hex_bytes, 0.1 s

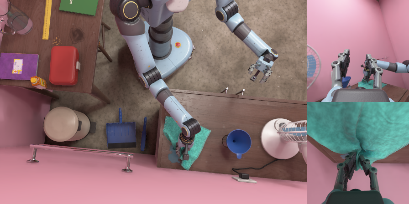R 144 1231 -84, -9 86 -51, 99 4 -10, 7. L 452 1002 260, -55 -61 -57, -80 20 56, 48. Camera 2055, 0 99 14, 100 0 0

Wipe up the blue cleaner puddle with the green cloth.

80C72D804800800801F147FF8018027FF8007FF8AE
